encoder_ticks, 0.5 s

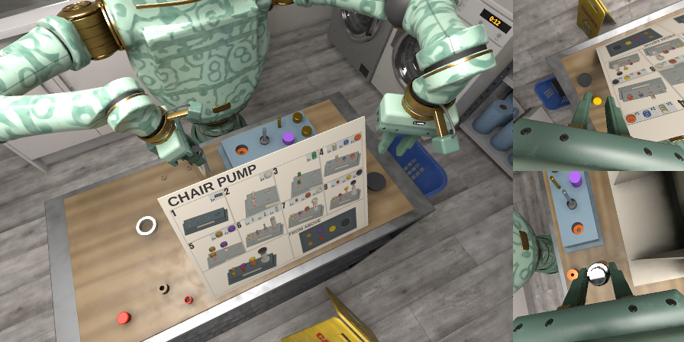R joints 114 53 -99 130 128 -78 6, 373 -125 188, 0 37 -93, 100 0 0, 34. L joints 105 33 -77 73 142 -137 58, 571 233 255, 0 -1 -100, -55 -84 1, 24. Torso joints 319. Base. Camera 754 -124 729, -45 17 -87, 40 92 -3
3346,2649,918,3522,3499,1162,2118,34,3239,2427,1167,2876,3669,495,2712,24,319,0,0,2048

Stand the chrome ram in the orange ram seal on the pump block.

3360,2414,929,3538,3397,1250,2353,24,3239,2427,1167,2877,3669,495,2712,24,319,0,0,2048
